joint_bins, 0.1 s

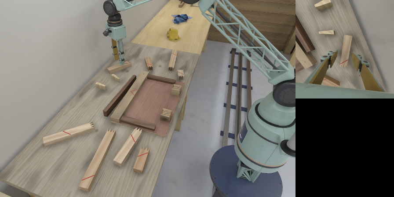R joints 7 51 63 0 67 -62, 1002 -124 80, 0 0 -100, 82 -58 0, 65. Torso joints 10. Base. Camera 412 946 786, 25 -71 -66, -94 -34 0

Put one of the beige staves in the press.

128 129 129 128 127 128 94 128 128 128 128
